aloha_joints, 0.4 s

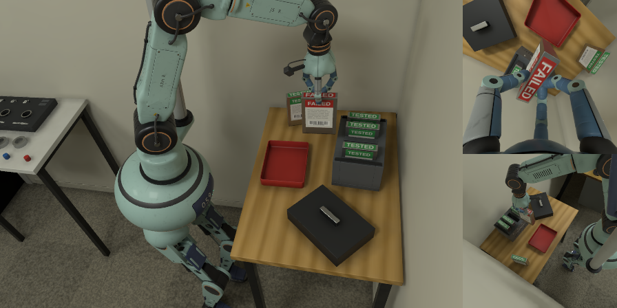R joints -33 12 97 -4 64 -65, 398 250 1127, 2 1 -100, -16 99 1, 16, tips 0 -27 146, 6 9 141, -7 9 141. Torso joints 297. Base. Camera 586 -631 1862, -35 59 -73, 92 36 -16
[-0.574, 0.218, 1.692, -0.068, 1.121, -1.129, 0.12, 0.000, -0.027, 0.146, 0.006, 0.009, 0.141, -0.007, 0.009, 0.141, 0.297, 0.000, 0.000, 0.000]

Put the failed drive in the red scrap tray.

[-0.648, 0.087, 2.025, -0.077, 0.934, -1.096, 0.09, 0.000, 0.010, 0.122, 0.001, -0.017, 0.129, -0.002, -0.016, 0.130, 0.297, 0.000, 0.000, 0.000]
